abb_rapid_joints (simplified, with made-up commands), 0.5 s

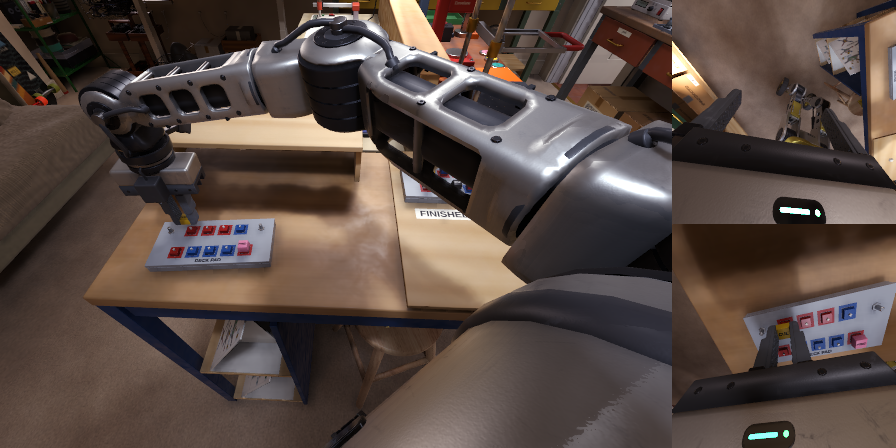R joints 90 4 -103 55 -83 80 82, 547 -19 57, 1 0 -100, -53 -85 0, 17. L joints 154 76 -116 118 -60 115 -118, 290 340 315, 0 0 -100, 30 -96 0, 110. Torso joints 414. Base. Head -34 49. Camera 105 -44 435, 55 -37 -75, -56 -83 0
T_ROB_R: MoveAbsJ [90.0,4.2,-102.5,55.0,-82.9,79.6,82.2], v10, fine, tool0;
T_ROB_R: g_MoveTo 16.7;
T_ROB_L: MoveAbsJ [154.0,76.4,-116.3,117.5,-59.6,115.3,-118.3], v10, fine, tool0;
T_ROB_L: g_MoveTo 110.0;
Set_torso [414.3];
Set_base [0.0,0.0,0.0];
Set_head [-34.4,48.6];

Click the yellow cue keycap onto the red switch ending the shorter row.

T_ROB_R: MoveAbsJ [89.8,4.9,-102.7,56.8,-83.0,79.1,83.2], v20, fine, tool0;
T_ROB_R: g_MoveTo 7.0;
